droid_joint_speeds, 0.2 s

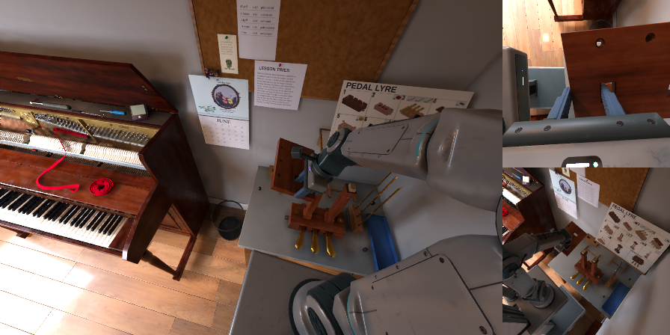R joints -39 -5 -28 136 22 44 79, 362 116 426, 5 31 -95, 99 9 8, 47. Torso joints 593. Base. Camera -2 172 921, 62 18 -76, 28 -96 0

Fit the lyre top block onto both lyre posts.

[0.19, 0.00, 0.14, -0.17, -0.30, 0.22, 1.43, 0.66, 0.000, 0.000, 0.000, 0.00]
